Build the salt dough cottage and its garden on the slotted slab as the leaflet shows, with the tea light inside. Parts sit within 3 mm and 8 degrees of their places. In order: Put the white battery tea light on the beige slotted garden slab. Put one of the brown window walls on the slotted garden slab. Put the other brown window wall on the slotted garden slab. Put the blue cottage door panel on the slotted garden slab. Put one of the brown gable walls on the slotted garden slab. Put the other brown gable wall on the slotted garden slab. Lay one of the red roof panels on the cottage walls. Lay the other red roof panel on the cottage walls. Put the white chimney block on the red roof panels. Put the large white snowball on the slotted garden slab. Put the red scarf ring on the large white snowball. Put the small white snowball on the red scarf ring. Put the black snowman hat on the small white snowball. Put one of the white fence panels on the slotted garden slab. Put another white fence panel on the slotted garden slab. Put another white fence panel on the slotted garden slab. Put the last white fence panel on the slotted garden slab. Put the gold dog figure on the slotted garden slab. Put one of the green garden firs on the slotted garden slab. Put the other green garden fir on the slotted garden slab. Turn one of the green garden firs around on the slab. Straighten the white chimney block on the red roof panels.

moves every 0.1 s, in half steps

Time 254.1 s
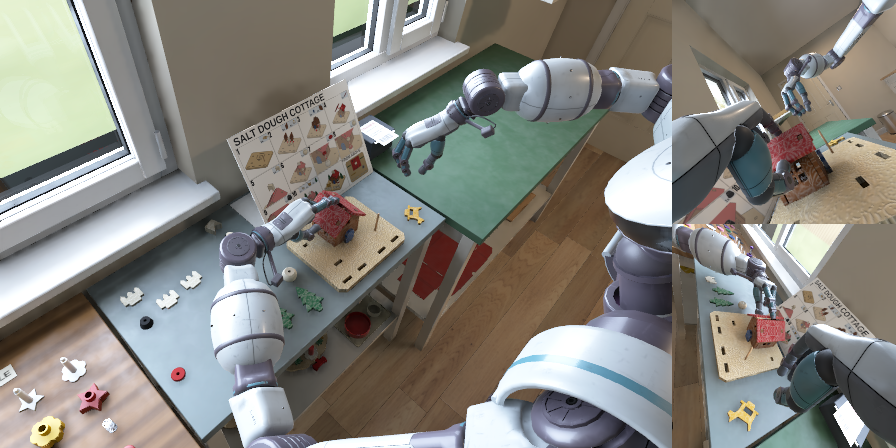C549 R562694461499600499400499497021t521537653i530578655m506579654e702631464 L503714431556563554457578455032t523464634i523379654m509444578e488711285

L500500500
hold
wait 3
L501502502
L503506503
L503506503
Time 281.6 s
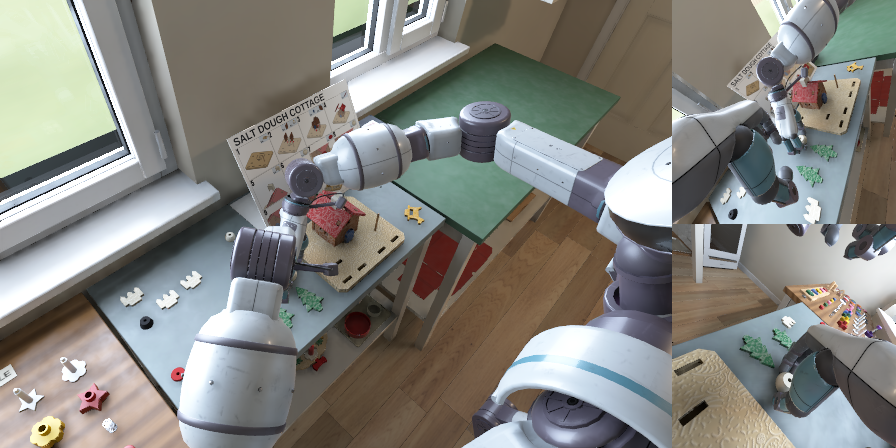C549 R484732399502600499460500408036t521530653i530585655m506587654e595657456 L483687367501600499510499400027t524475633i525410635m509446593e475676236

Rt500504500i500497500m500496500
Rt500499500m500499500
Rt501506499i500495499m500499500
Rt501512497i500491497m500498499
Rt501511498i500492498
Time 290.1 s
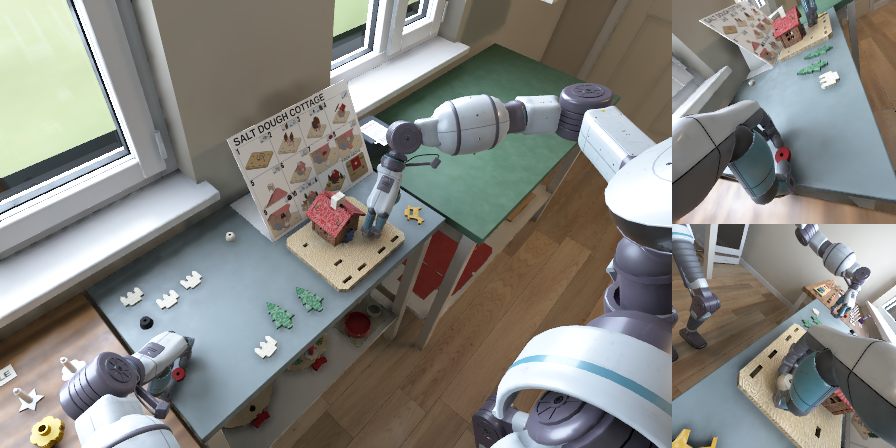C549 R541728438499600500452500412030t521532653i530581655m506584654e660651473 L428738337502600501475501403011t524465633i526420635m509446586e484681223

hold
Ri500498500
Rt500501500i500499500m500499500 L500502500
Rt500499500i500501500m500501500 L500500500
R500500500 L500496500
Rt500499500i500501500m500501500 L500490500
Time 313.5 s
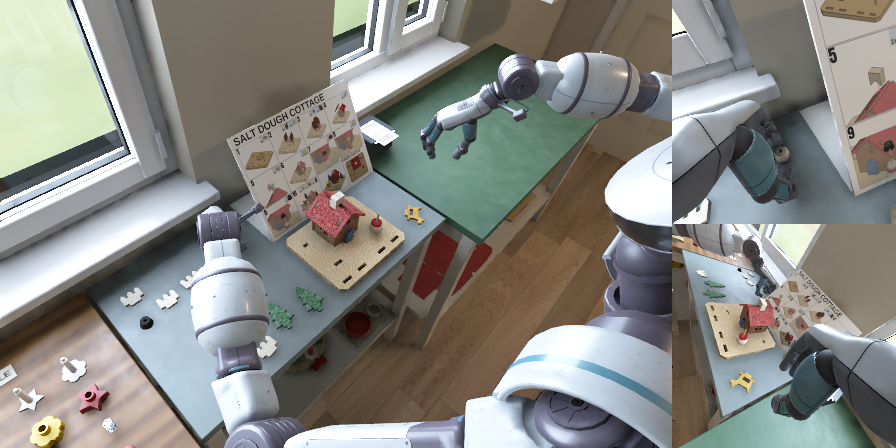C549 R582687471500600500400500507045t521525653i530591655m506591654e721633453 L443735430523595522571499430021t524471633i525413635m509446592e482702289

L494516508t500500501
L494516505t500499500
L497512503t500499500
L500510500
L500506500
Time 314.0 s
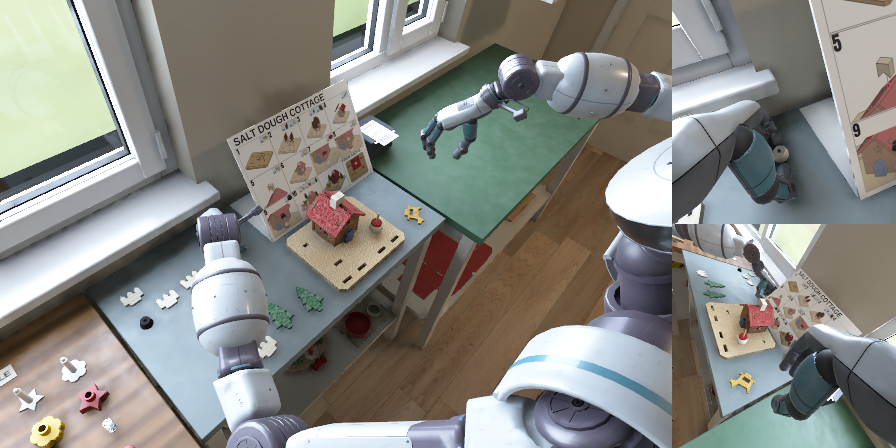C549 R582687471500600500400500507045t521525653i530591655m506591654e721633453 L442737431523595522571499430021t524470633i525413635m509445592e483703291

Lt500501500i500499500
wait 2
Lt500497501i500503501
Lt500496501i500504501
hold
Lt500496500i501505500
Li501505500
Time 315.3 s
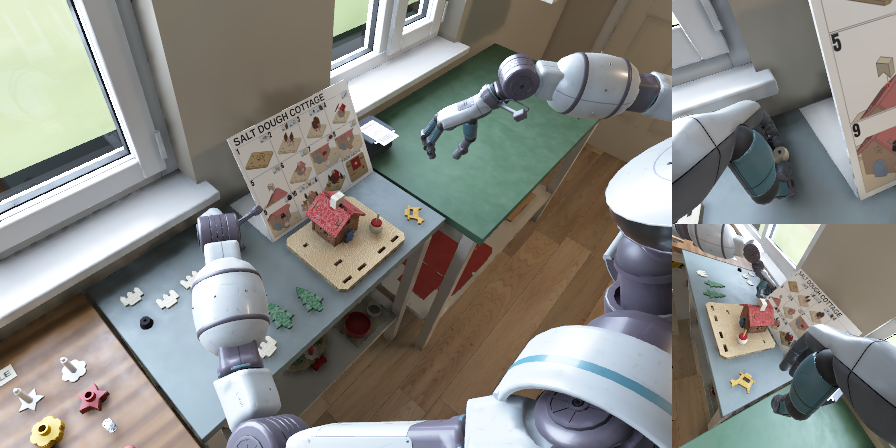C549 R582687471500600500400500507045t521525653i530591655m506591654e721633453 L442737431522595522571499430012t525466633i526421635m509445592e483703291

Lt500496499i501504498
Lt500496499i501506499m500500496
Lt500496499m500500496
Lm500500496
Li501506498m500500496
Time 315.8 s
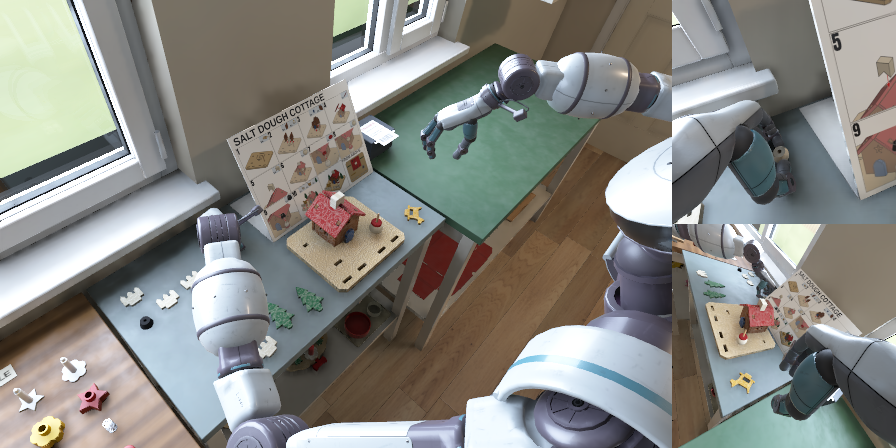C549 R582687471500600500400500507045t521525653i530591655m506591654e721633453 L442737431522595522571499430010t525465632i526422635m509446586e483703291

hold
Lm500500496
hold
Lm500499497
hold
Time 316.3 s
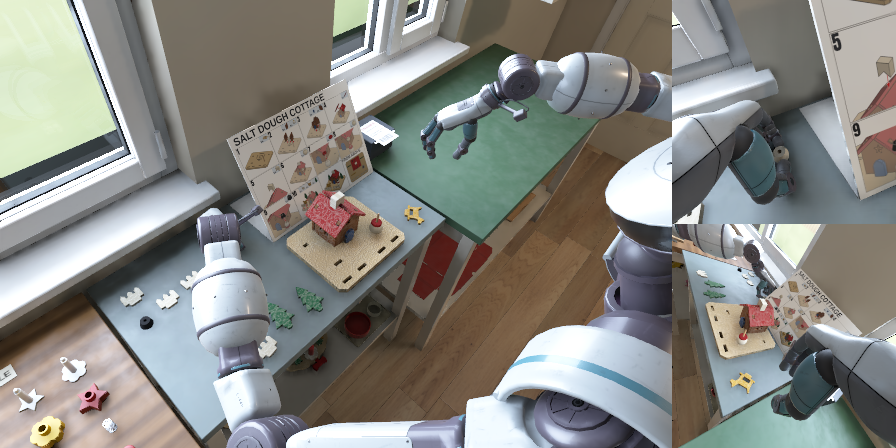C549 R582687471500600500400500507045t521525653i530591655m506591654e721633453 L442737431522595522571499430010t525464632i526422635m509446580e483703291

hold
L500502500
L500498500
L500494500
L500490500t499498499i500504498m500499499
L503484497t499499500i500503499m500499500
L505480493m500500502
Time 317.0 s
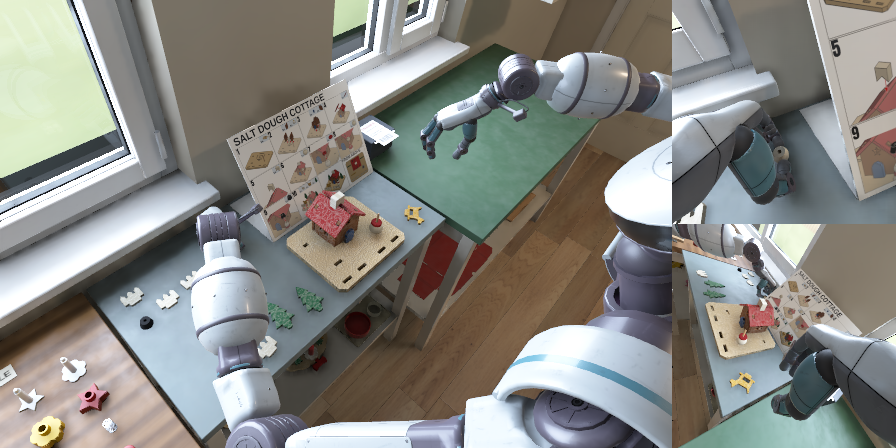C549 R582687471500600500400500507045t521525653i530591655m506591654e721633453 L442736431522595522571499430011t525464633i526422635m509444579e483703291

L508476491m500501503
L511474491t500499499
L518470493500502500500
L525466492499506498500
L540446492499510498500e486482486
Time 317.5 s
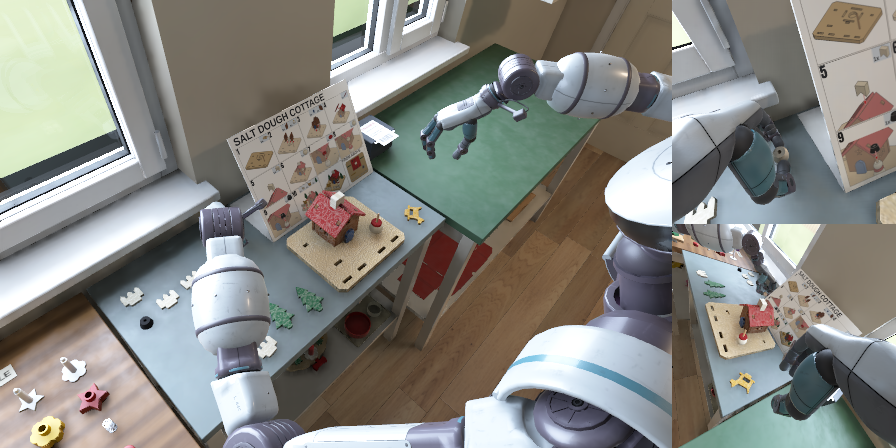C549 R582687471500600500400500507045t521525653i530591655m506591654e721633453 L446728429523595522570499429011t524465633i526421636m509445582e482701288

L553426489500514500500m500500501e483476486
L563414488500518500500e483474489
L565414487499520498500t501498499i501504498e484474493
L565418490499520498500i501505498m500500498
L567424493499522498500t501497499
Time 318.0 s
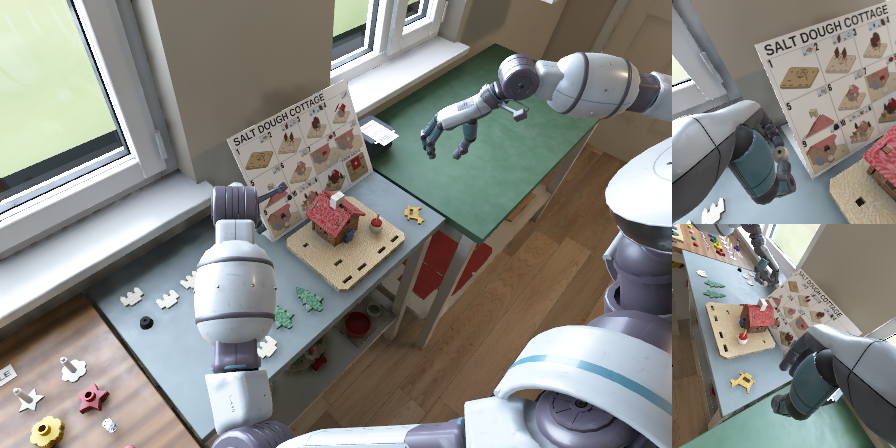C549 R582687471500600500400500507045t521525653i530591655m506591654e721633453 L461708425525595518559500419011t525465633i526422635m509445583e477695285

L572436499499524498500t500496499i501506498m500499497
L574446503500526497500t500495498
L576460509500530497500m500499498
L578472515499532498500
L581482521499536498500
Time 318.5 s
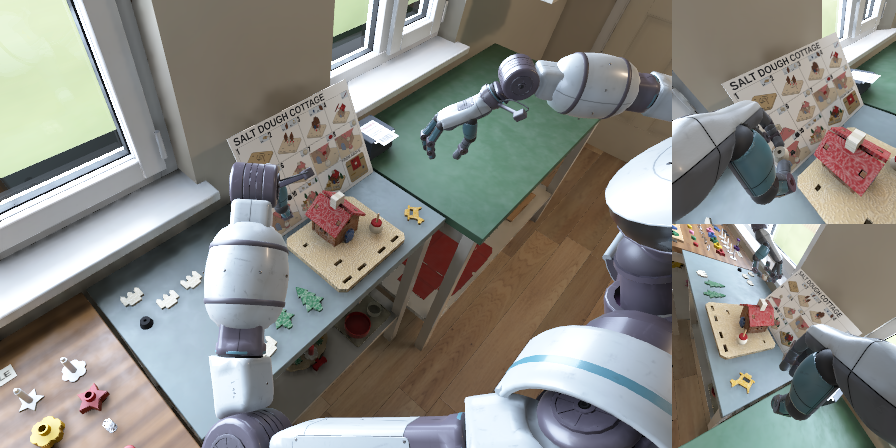C549 R582687470500600500400500507045t521525653i530591655m506591654e721633453 L481695426529595511538500408011t525465633i526422635m509444579e476692290

L580488524502536499500t500497499i501505498
L582496525502538499500t500496499i501506498
L583498527499538498500t500497499i500505498
L584500529499538498500
L584502529500538497500t500498499i500504498
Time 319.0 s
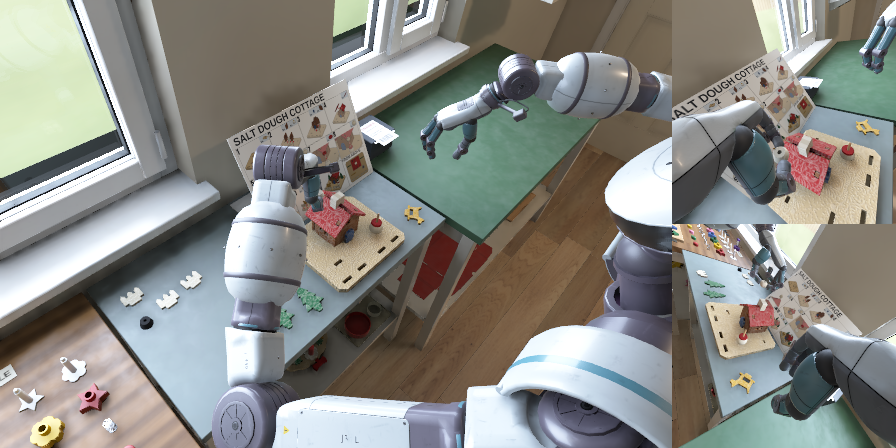C549 R582687471500600500400500507045t521525653i530591655m506591654e720633453 L502694432531595501505499400011t525465633i526422635m509444579e478692302

L584506526500538497500t500499499i500503499m500501502
L584510526500538500500m500501503e515500552
L586516524500538500500m500501503
L588524520500538500500
L588538517500536497500m500500501
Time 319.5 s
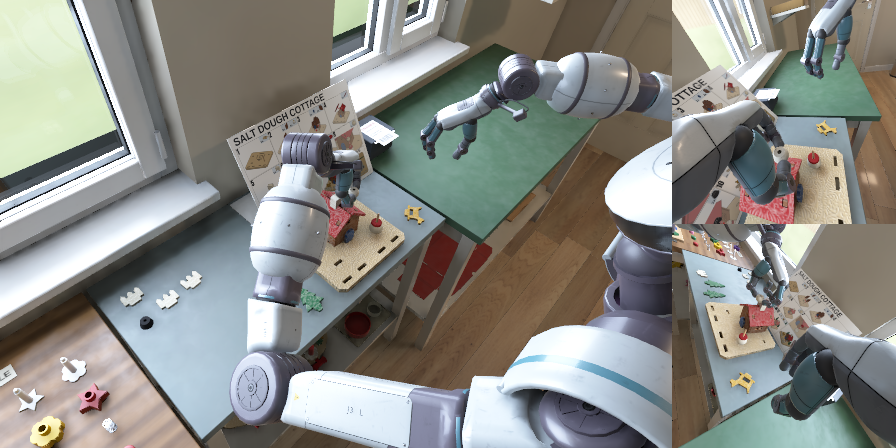C549 R582687471500600500400500507045t521525653i530591655m506591654e720633453 L524697438530595491471499404011t525465633i526422636m509445582e483694316

L588548515502534499500m500500501
L574558511500528500500
L555558506500520500500
L528548502500510500500
L510534499
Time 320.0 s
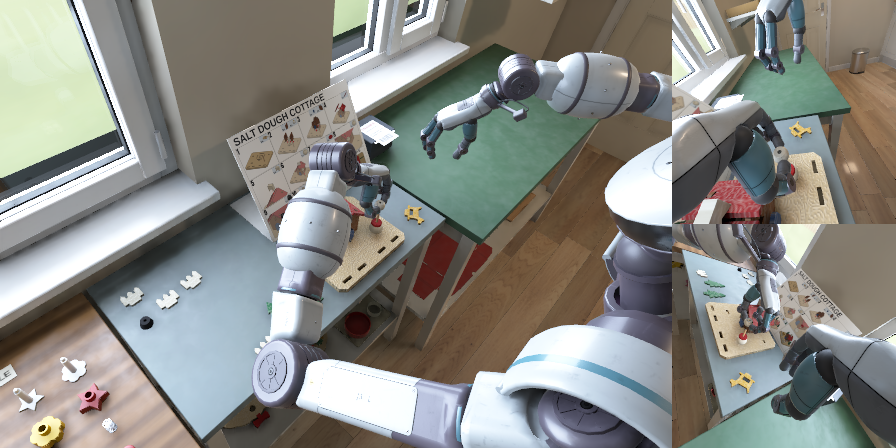C549 R582687471500600500400500507045t521525653i530591655m506591654e721633453 L541710440527595484451500413011t525465633i526422636m509445583e490700323

L500516500
hold
hold
hold
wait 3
L498506501499502498500
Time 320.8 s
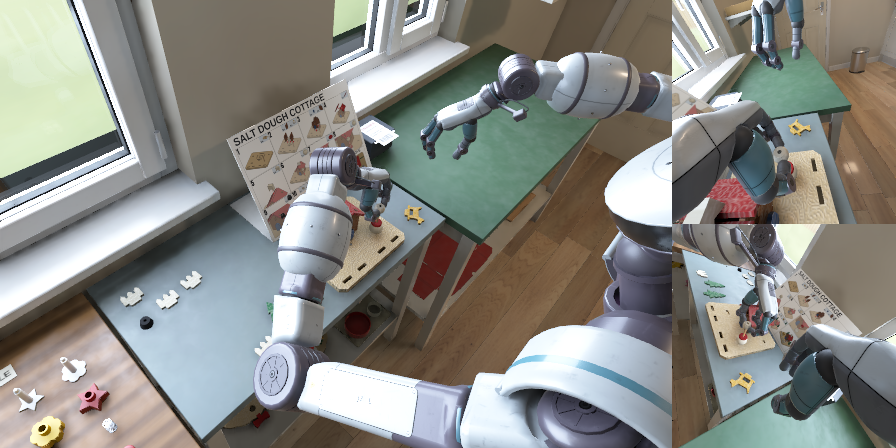C549 R582687471500600500400500507045t521525653i530591655m506591654e721633453 L541712440527595485451500413011t525465633i526422636m509445583e491701322

L498510501
L498514501
L500514500
L500512500
L500510500
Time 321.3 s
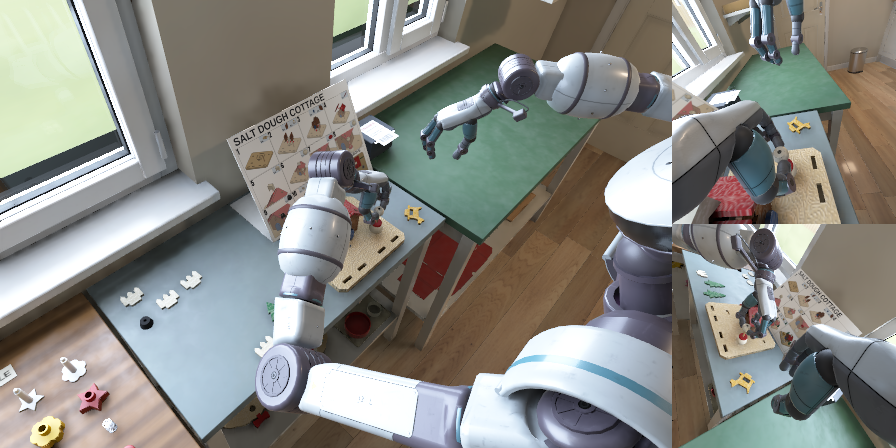C549 R582687471500600500400500507045t521525653i530591655m506591654e721633453 L541716440528595484450500413011t525465633i526422636m509445583e492702322

hold
hold
hold
L499508498
L499518498501500502500
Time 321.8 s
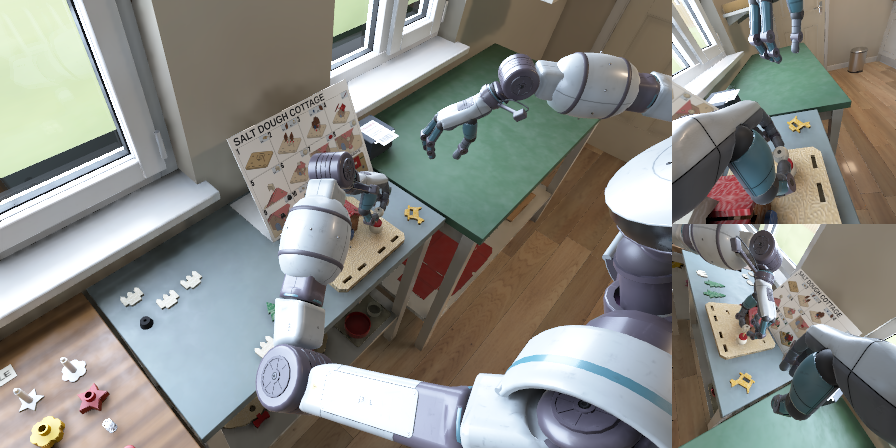C549 R582687471500600500400500507045t521525653i530591655m506591654e721633453 L541717440528595484450500413011t525465633i526421636m509445583e492702322

L500530500
L500534500500500503500i501504498
L499528498t500498500i501505498m500500499
L499516498t500499500i500504498
hold
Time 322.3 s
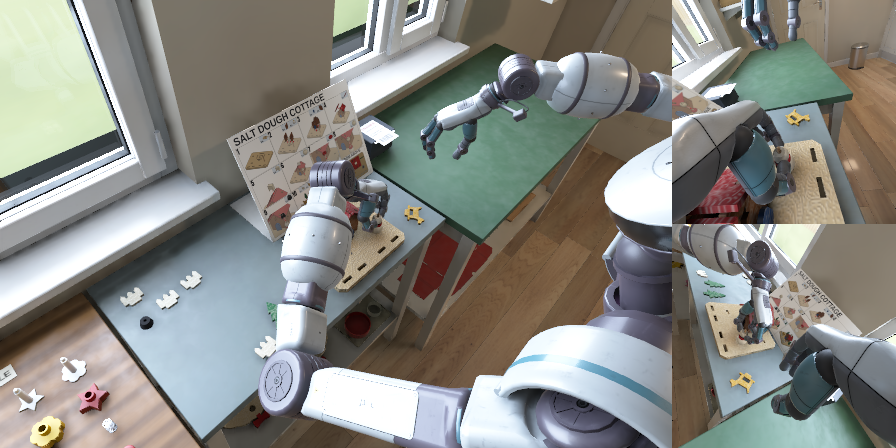C549 R582687471500600500400500507045t521525653i530591655m506591654e721633453 L541723440526595484450499413011t525465633i526421635m509445582e493705320

Lt501498499i501505498
Lt501497499m500500498
Li501506498
Lt500497499i501505498
Lt500499500i500502500m500500501
L498500501t500501500i500499500
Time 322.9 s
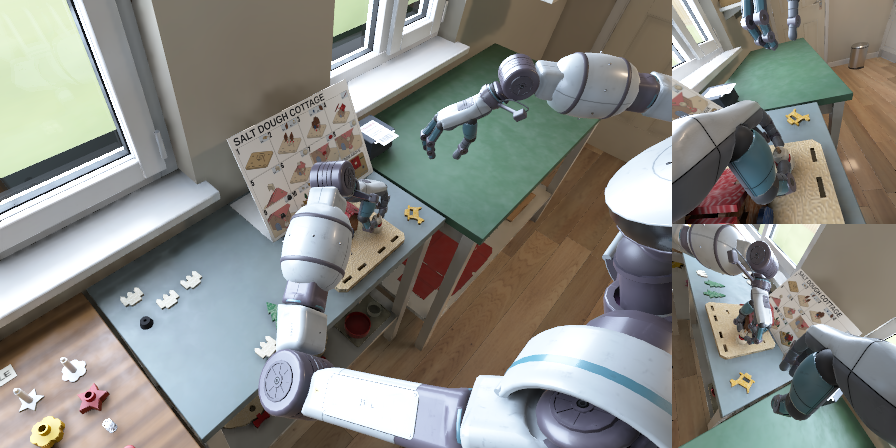C549 R582687471500600500400500507045t521525653i530591655m506591654e721633453 L541723440526595484450499413011t525465633i526422635m509445580e493705320

hold
Lt500501500i500499500
Lt500502500i500499500
Lt500504500i500497500
Lt500506500i499492499m500501504
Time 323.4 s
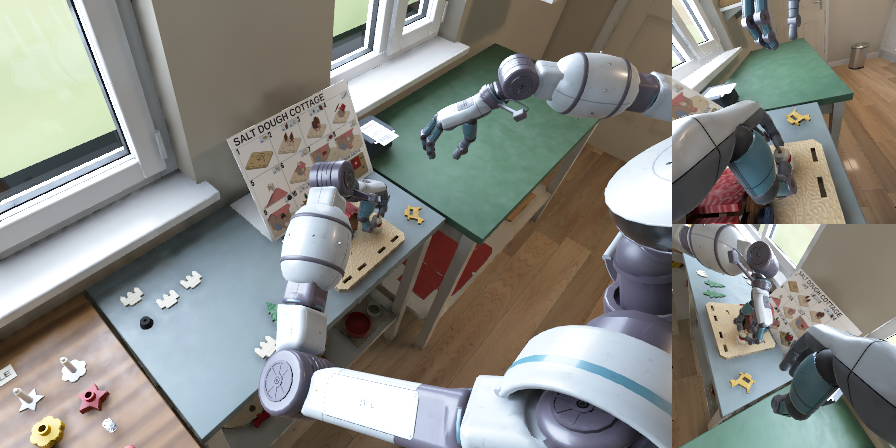C549 R582687471500600500400500507045t521525653i530591655m506591654e721633453 L541723440526595484450499413015t525468633i526419636m509445581e493705320

L500498500t500504500i499493499m500500507
L500488500t499501500i499496500m500500508
L500476500m500500507
L499456498
L495442494500498500500m500500503
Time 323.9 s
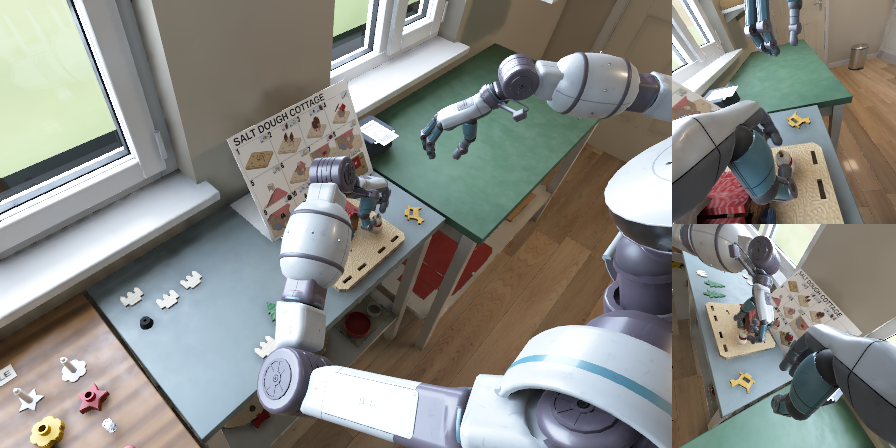C549 R582687471500600500400500507045t521525653i530591655m506591654e721633453 L541720440526595484450499413022t524471633i525412636m509446591e492703321

L478438471498488501500e469474476
L459444445497478503500
L444448427498470504500
L440450422498468504500
L437460425497466505500
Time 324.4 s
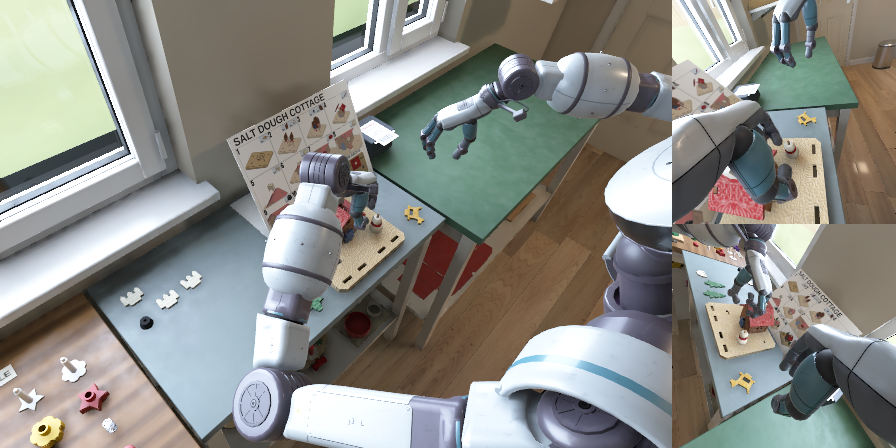C549 R582687470500600500400500507045t521525653i530591655m506591654e721633453 L530704427526596488468497405021t524471633i525412636m509445593e483698307

L432470432495466507500
L426484437495466507500
L418492443497468505500
L411502447497468505500
L409512451497466505500
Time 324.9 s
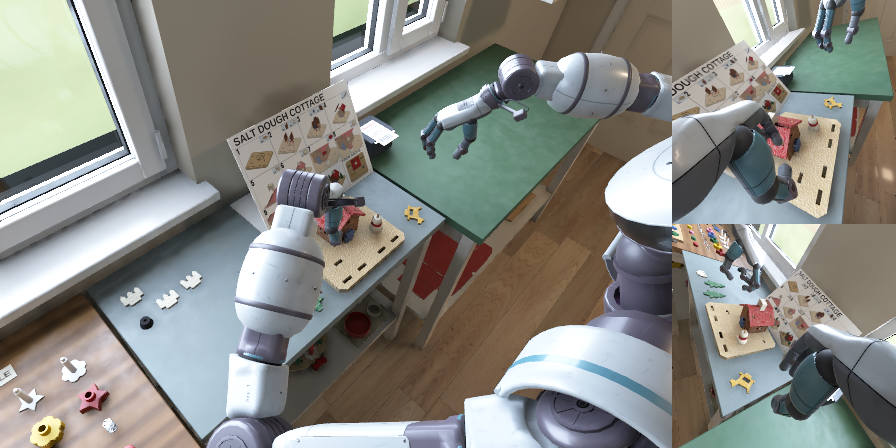C549 R582687471500600499400500507045t521525653i530591655m506591654e721633453 L510700411524597494499494400021t524471633i525412636m509445593e477694286

L405520455495466507500
L404522458496466508500
L401522457496466508500
L401522457498466507500e494482437
L401522457498466507500
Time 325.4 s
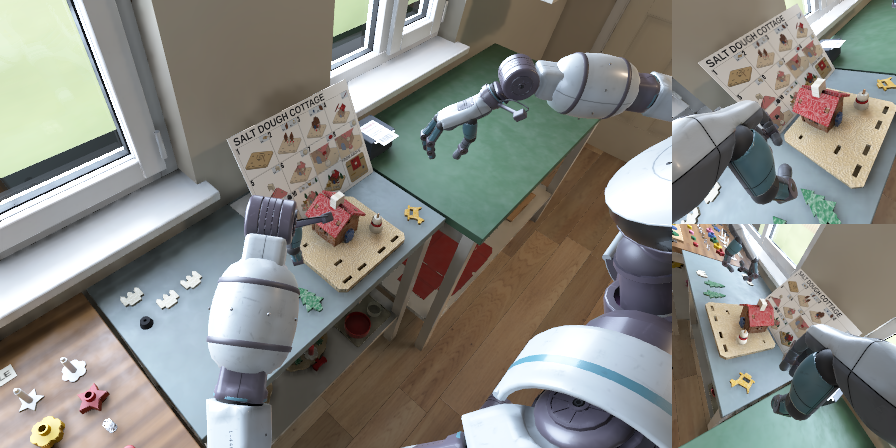C549 R582687471500600500400500507045t521525653i530591655m506591654e721633453 L485706400520598498530492405021t524471633i525412636m509445593e475691268

L401522457496464508500
L404520458496464508500
L404522458496466508500
L403524459496466508500
L403522459498466507500
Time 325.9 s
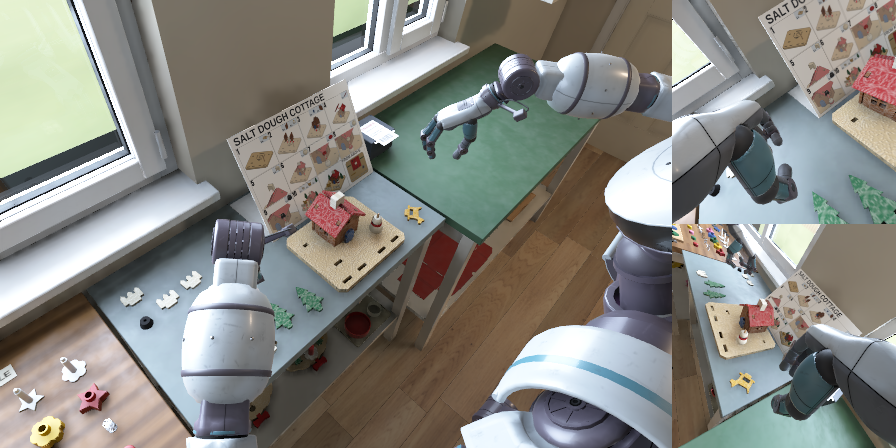C549 R582687471500600500400500507045t521525653i530591655m506591654e721633453 L461711390515599500556491417021t524471633i525413636m509445593e475688257

L403520459498466507500
L404522458496466508500e501490476
L403522459496464508500e500490482
L403522459496464508500e500492487
L403524459496466508500
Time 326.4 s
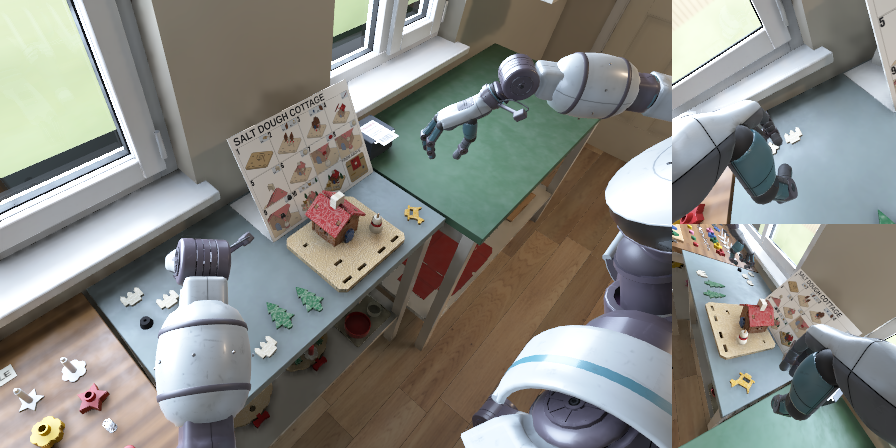C549 R582687471500600500400500507045t521525653i530591655m506591654e721633453 L436717380510600502579493439021t524471633i525413636m509445593e476686251

L403522459496466508500
L403522459496466508500
L406522459496466508500
L417526463496470508500
L431530471498474507500
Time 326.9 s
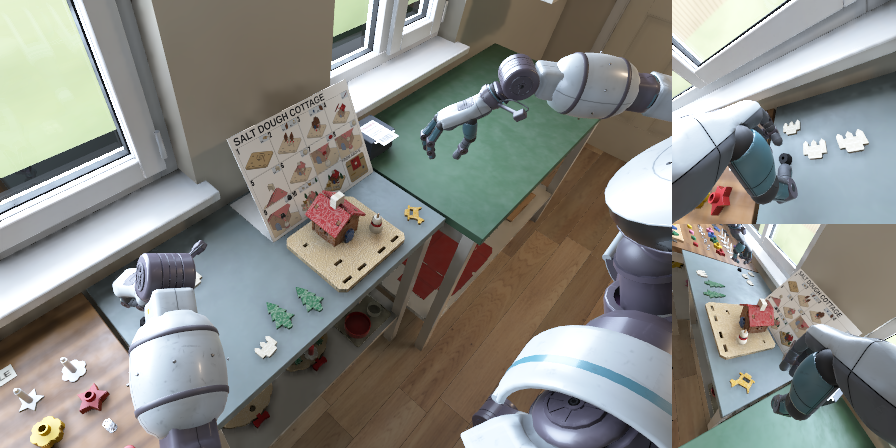C549 R582687471500600500400500507045t521525653i530591655m506591654e721633453 L408723368503600501595497468021t524471633i525413636m509445593e476687252

L460532484500484506500e501504504
L486530496
L500518500
hold
L501500502
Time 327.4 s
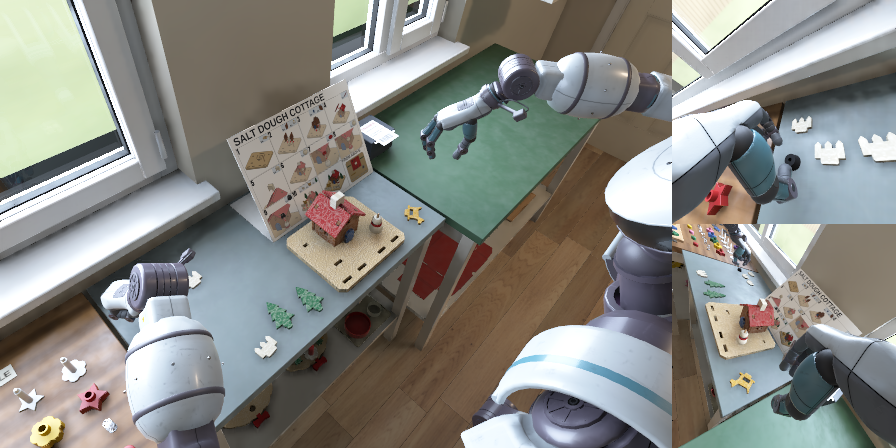C549 R582687471500600500400500507045t521525653i530591655m506591654e721633453 L403729365501600501597499475021t524471633i525413636m509445593e476688252

hold
hold
L501506502
L501510502
L504520502499500498500
L504526502
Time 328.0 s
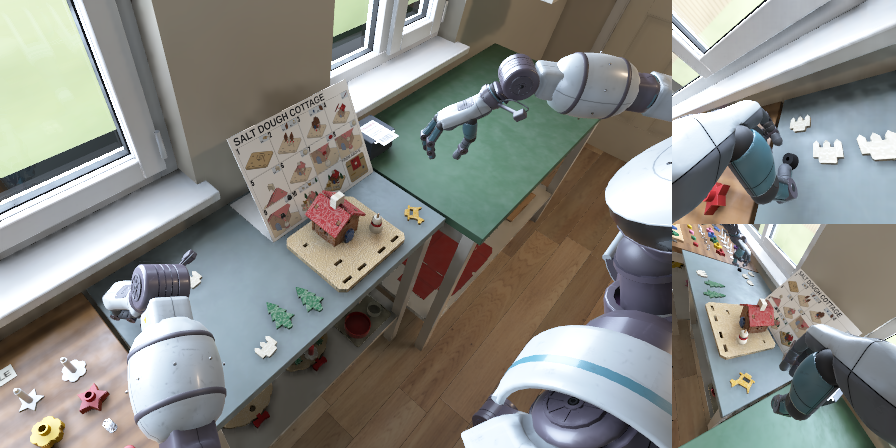C549 R582687471500600500400500507045t521525653i530591655m506591654e721633453 L404731366501600500597499475021t524471633i525413636m509445593e476689253

L503528503
L501524502
L500520500
L500518500
L500514500
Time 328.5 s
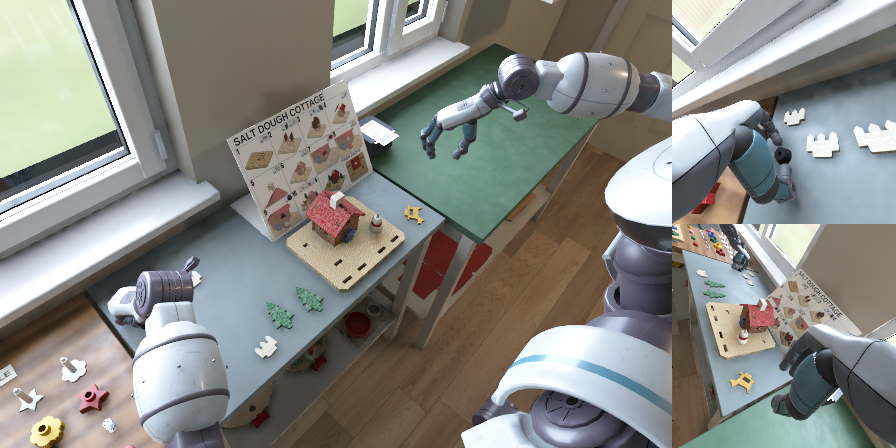C549 R582687471500600500400500507045t521525653i530591655m506591654e721633453 L404737366501600500597499475021t524471633i525413636m509445593e478691253

L500510500
hold
hold
Lt500497500i500503500
Lt500495500i500505500
L503506500
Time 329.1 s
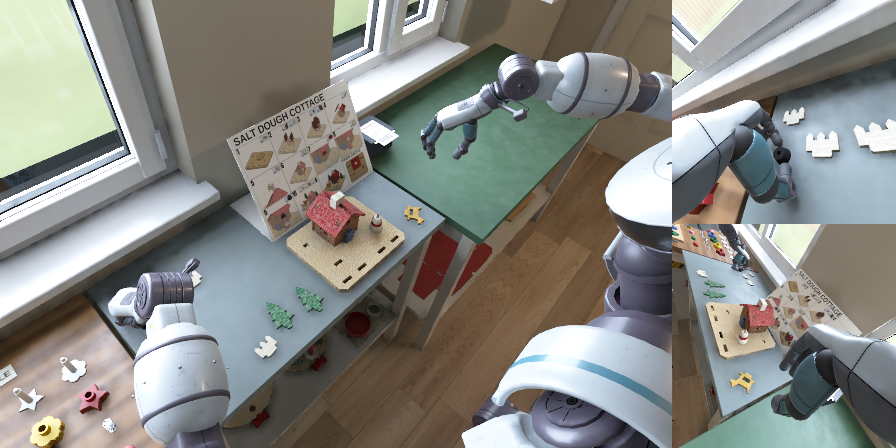C549 R582687471500600500400500507045t521525653i530591655m506591654e721633453 L404738366501600500597499475019t524470633i525414635m509445593e478691253

L503506500i500504501
Lt500498500i500504501
Li500504501
Lt500498500i501505501
Lt500497500i501505501
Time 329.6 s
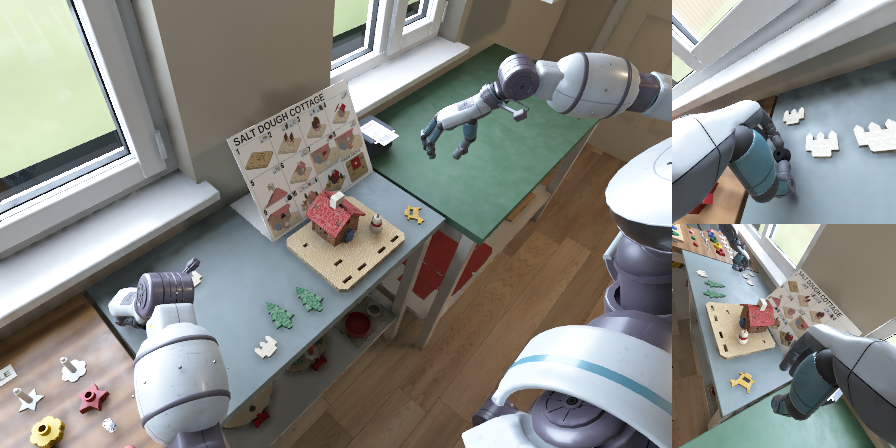C549 R582687471500600500400500507045t521525653i530591655m506591654e721633453 L404738366501600500597499475011t524465634i526421635m509445593e478691253

Lt500501499i500500501
Lt500499499i500502499m500500499
Lt500496498i500504498m500500496
Lt501495498i501505498
Lm500500496
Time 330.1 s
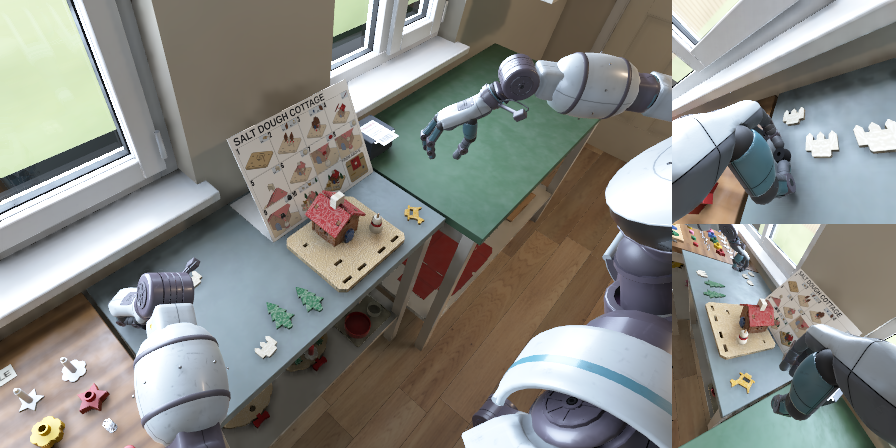C549 R582687471500600500400500507045t521525653i530591655m506591654e721633453 L404738366501600500597499475011t524465633i526422635m509445589e478691253

Lt501494498i501506498m500500496
Lt500494498m500500496
Lm500500496
hold
Lm500500496
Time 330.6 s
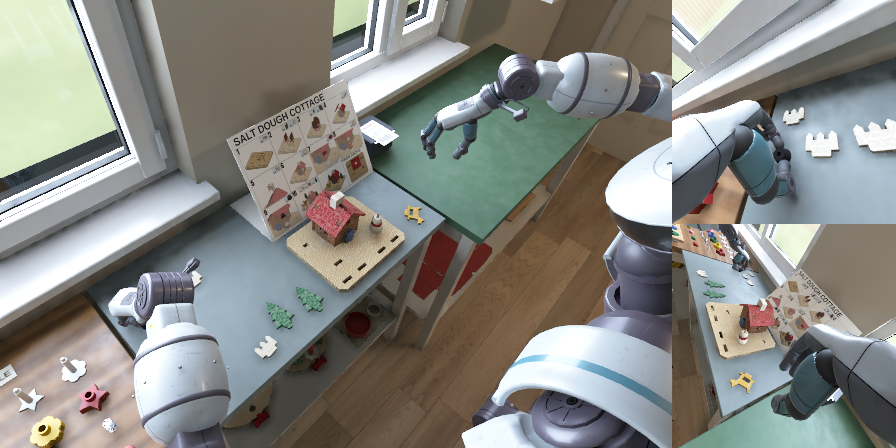C549 R582687471500600500400500507045t521525653i530591655m506591654e721633453 L404738366501600500597499475011t524465633i526422635m509445584e478691253

hold
Lm500500496
hold
Lm500499498
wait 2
L500502500
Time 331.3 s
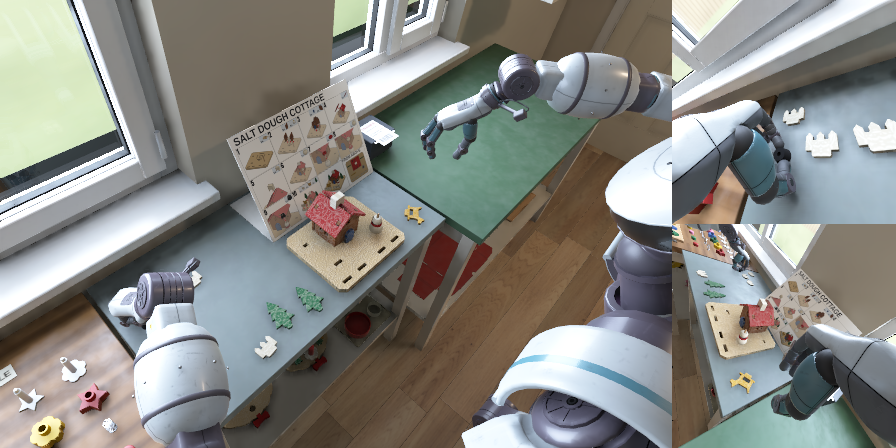C549 R582687471500600500400500507045t521525653i530591655m506591654e721633453 L404738366501600500597499475011t524465633i526422635m509444579e478691253

L500498500
L500494500
L500488500
L500482500
L500478500
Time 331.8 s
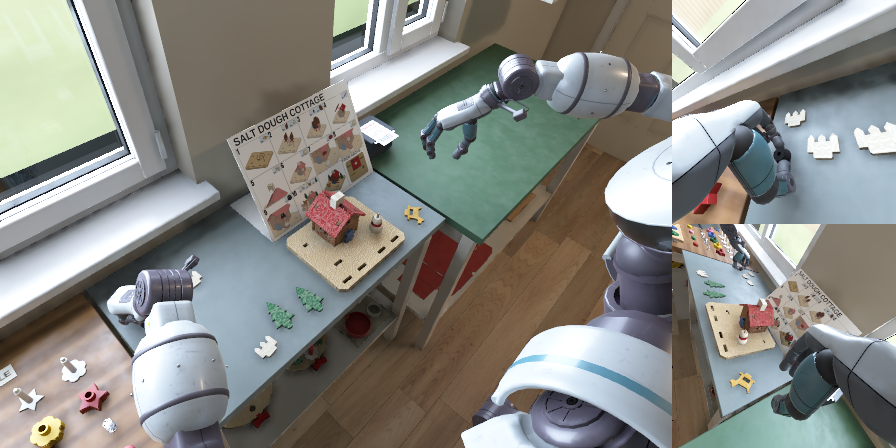C549 R582687471500600500400500507045t521525653i530591655m506591654e721633453 L404736366501600500597499475011t524465633i526422635m509444579e477691253

L500474500
L508476506498502501500
L520482517498506501500
L544484531500512500500e497496505
L570478543500516500500e497498505
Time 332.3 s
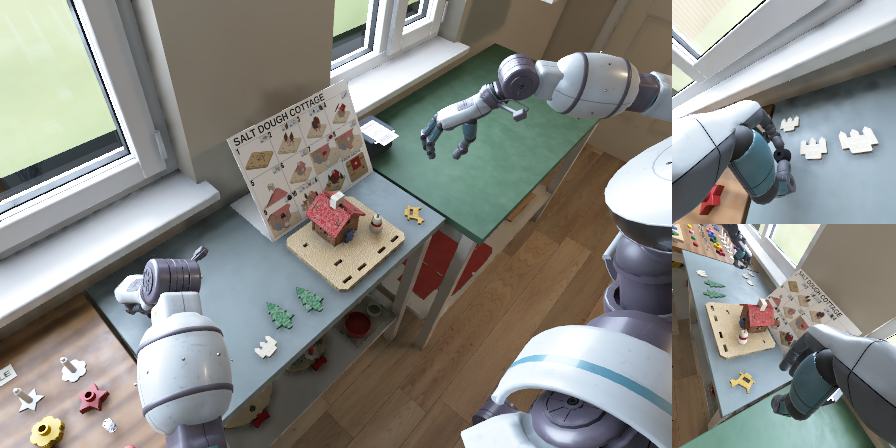C549 R582687471500600500400500507045t521525653i530591655m506591654e721633453 L408730369501600500596499471011t524465633i526422635m509444579e477690254

L587470550500520500500e498502510
L593468552499520498500e499506514
L593466552499520498500e498504520
L596468552500522497500e498504523
L596468552502522499500e498506525
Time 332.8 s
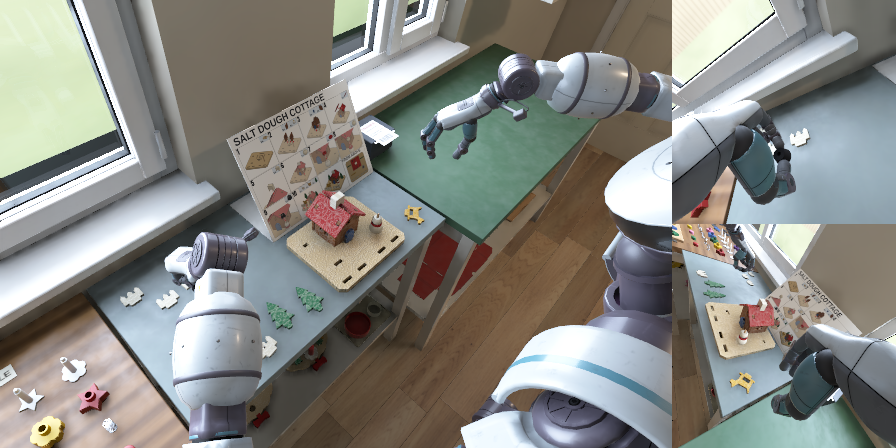C549 R582687471500600500400500507045t521525653i530591655m506591654e721633453 L434721384500600499588499452011t524465633i526422635m509444579e476690258

L595468551502520499500e497506531
L595468551499520498500
L593466552499522498500
L595466554499522498500
L593468552500520497500
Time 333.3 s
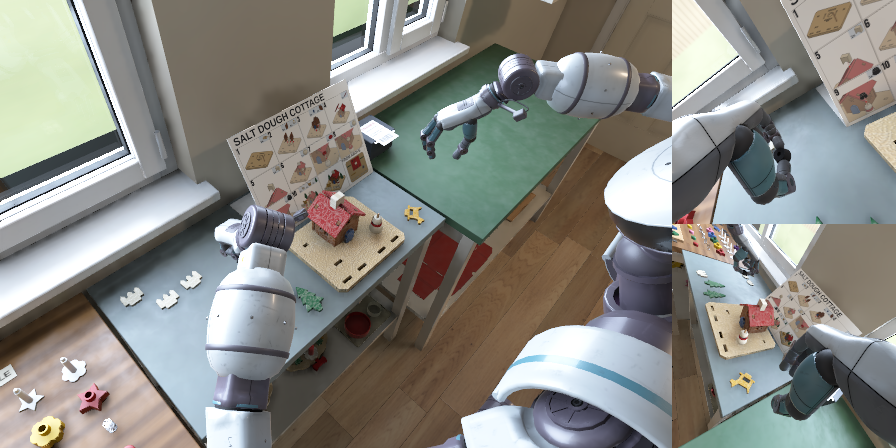C549 R582687471500600500400500507045t521525653i530591655m506591654e720633453 L457713395500600499579499438011t524465633i526422635m509444579e476693268

L596468552500520497500e498504554
L595468551502522499500e498500557
L593466552500522500500e500500562
L593468552499520498500e504504567
L593468552500520497500e505502571
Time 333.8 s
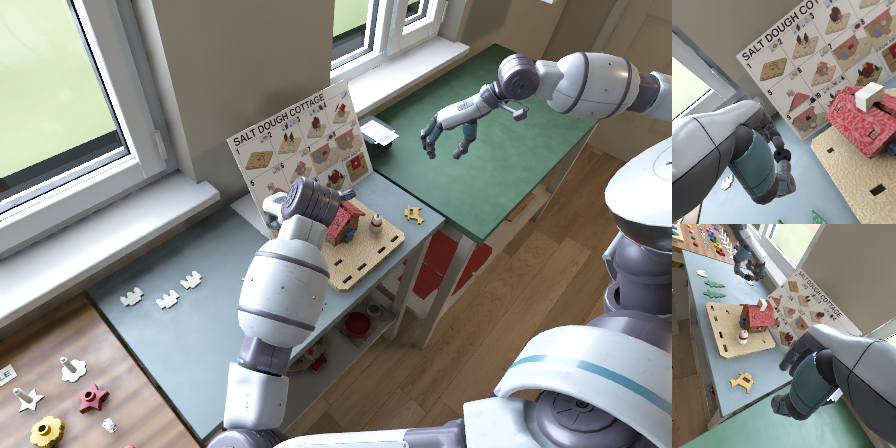C549 R582687471500600500400500507045t521525653i530591655m506591654e721633453 L481705409500600499566499425011t524465633i526422635m509444579e476693283

L596468552502522499500e508502572
L596470552500522500500e511500575
L593472552500520500500e512498576
L595482551499520498500
L592490550500520497500
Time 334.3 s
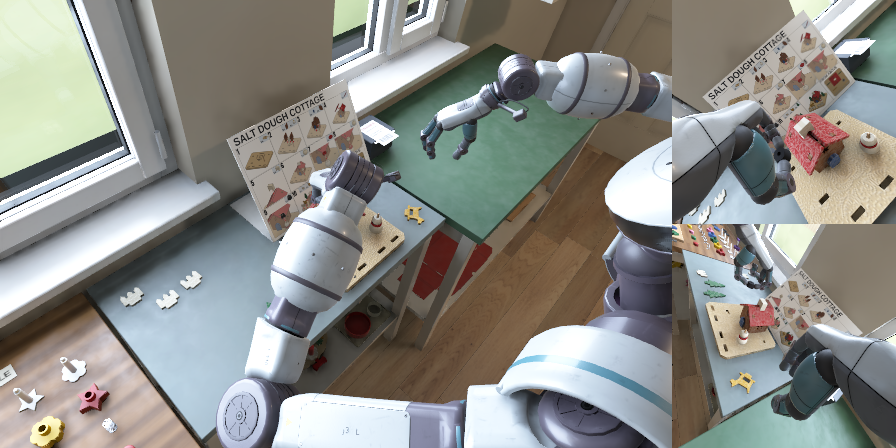C549 R582687471500600500400500507045t521525653i530591655m506591654e720633453 L509697423500600499549499413011t524465633i526422635m509444579e479694303

L592502550502522499500
L592514550502522499500
L594526549500520500500e531514558
L591536549500520500500e532516554
L583544545502518499500e532520541
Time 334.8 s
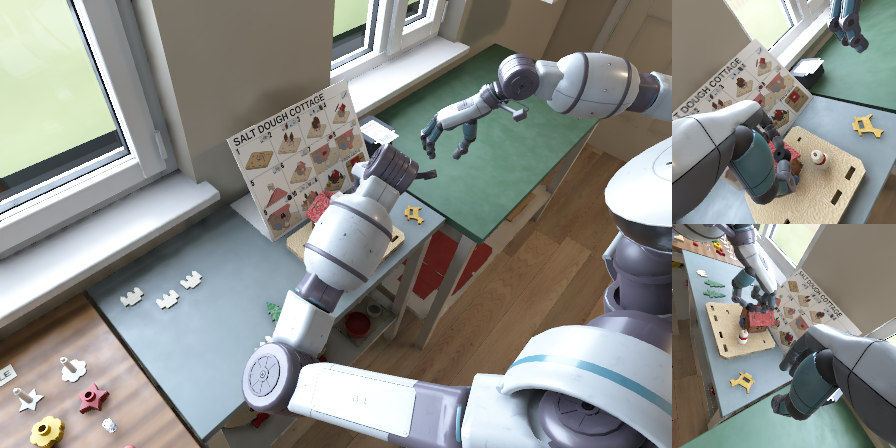C549 R582687471500600500400500507045t521525653i530591655m506591654e720633453 L533703436500600499532499405011t524465633i526422635m509444579e486697319

L567550536502514499500
L542546522502510499500
L519540507
L506526500
hold
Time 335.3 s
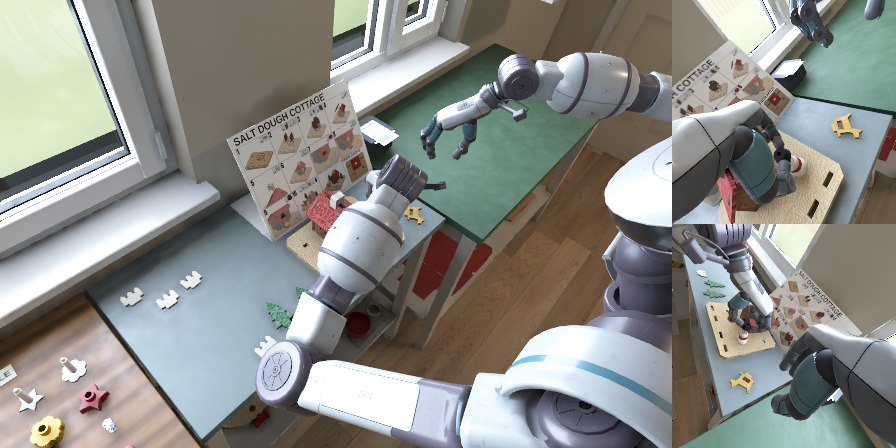C549 R582687471500600500400500507045t521525653i530591655m506591654e721633453 L540712440501600499526499403011t524465633i526422635m509444579e492702322

hold
L498500501
hold
hold
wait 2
L500506500502500496500
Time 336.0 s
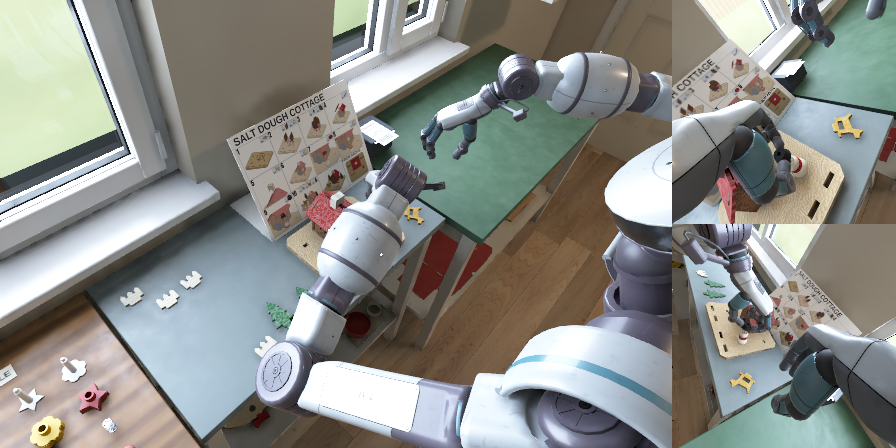C549 R582687471500600500400500507045t521525653i530591655m506591654e721633453 L540713440501600500526499403011t524465633i526422635m509444579e492702322

L500512500504498492500
L499516498502498493500
L499514498502500496500
L500512500
L500510500
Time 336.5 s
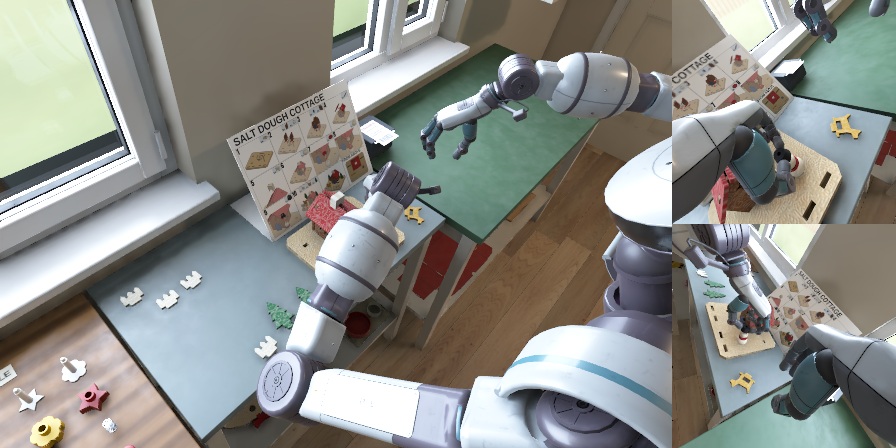C549 R582687471500600500400500507045t521525653i530591655m506591654e721633453 L540716440505600501527500404011t524465633i526422635m509444579e493705319

hold
hold
hold
L500508500500500497500
L500514500
L500514500
